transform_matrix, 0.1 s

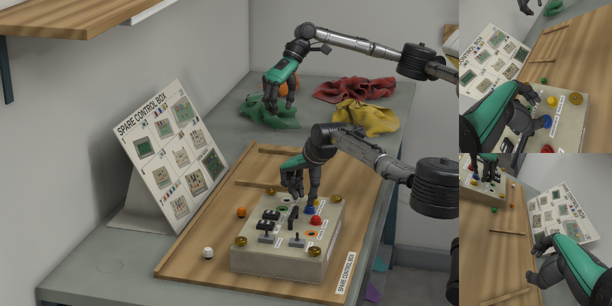R 660 -199 186, 0 -1 -100, 54 84 -1, 37, tips 15 21 124, 23 72 125, 6 73 125, -10 40 66, -21 39 60. L 507 182 105, 0 0 -100, -76 65 0, 31, tips 15 -23 124, 24 -69 126, 7 -69 126, -10 -40 66, -21 -39 59. Base. Camera 162 1782 898, 29 -88 -38, -95 -31 -2
right matrix: -0.841 0.542 -0.001 0.660 0.542 0.841 -0.006 -0.199 -0.003 -0.005 -1.000 0.186; gripper: 0.037; thumb: 0.015 0.021 0.124; index: 0.023 0.072 0.125; middle: 0.006 0.073 0.125; ring: -0.010 0.040 0.066; little: -0.021 0.039 0.060
left matrix: -0.647 -0.763 -0.002 0.507 -0.763 0.647 0.003 0.182 -0.001 0.003 -1.000 0.105; gripper: 0.031; thumb: 0.015 -0.023 0.124; index: 0.024 -0.069 0.126; middle: 0.007 -0.069 0.126; ring: -0.010 -0.040 0.066; little: -0.021 -0.039 0.059
base: 0.000 0.000 0.000

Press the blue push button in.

right matrix: -0.841 0.542 -0.001 0.662 0.542 0.841 -0.006 -0.198 -0.002 -0.006 -1.000 0.185; index: 0.023 0.073 0.125; little: -0.021 0.039 0.059
left matrix: -0.647 -0.762 -0.005 0.508 -0.762 0.647 0.002 0.183 0.001 0.005 -1.000 0.092; gripper: 0.030; thumb: 0.015 -0.025 0.125; ring: -0.010 -0.040 0.065
